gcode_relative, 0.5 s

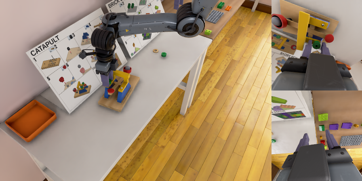R 380 -282 138, 0 0 -100, 0 -100 0, 60. L 406 435 102, 0 0 -100, -22 97 0, 34. Base. Camera -33 975 782, 33 -59 -73, -87 -49 1

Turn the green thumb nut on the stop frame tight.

T2 G91 G1 X0.2 Y0.0 Z-0.3 A0.0 B-0.1 C-7.0 S21.9
